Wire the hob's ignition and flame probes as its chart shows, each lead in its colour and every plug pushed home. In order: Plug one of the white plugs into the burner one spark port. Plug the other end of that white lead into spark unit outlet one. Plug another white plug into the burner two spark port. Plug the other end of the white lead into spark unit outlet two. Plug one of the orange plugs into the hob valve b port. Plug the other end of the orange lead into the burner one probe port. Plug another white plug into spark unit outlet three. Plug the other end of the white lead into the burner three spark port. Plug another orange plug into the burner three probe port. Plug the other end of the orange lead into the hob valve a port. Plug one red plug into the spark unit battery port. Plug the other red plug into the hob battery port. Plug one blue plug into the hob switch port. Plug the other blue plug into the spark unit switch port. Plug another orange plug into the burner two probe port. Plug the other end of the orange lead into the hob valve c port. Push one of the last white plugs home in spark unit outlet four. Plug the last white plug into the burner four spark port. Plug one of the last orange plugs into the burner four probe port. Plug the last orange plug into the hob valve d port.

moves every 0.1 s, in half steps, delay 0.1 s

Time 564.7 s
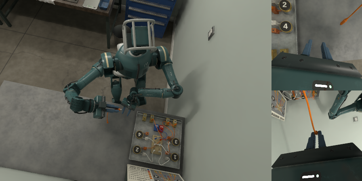C566 R509727316592540505495499600010e430757352 L524817336482584449410506542032e606763367

hold
hold
hold
hold
hold
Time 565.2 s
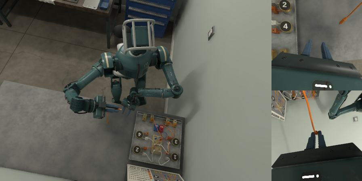C566 R509727316592540505495499600010e430757352 L524817336482584449410506542032e606763367

hold
hold
hold
hold
hold
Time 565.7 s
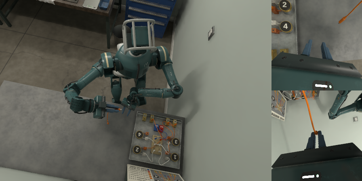C566 R509727316592540505495499600010e430757352 L524817336482584449410506542032e606763367

hold
hold
hold
hold
hold
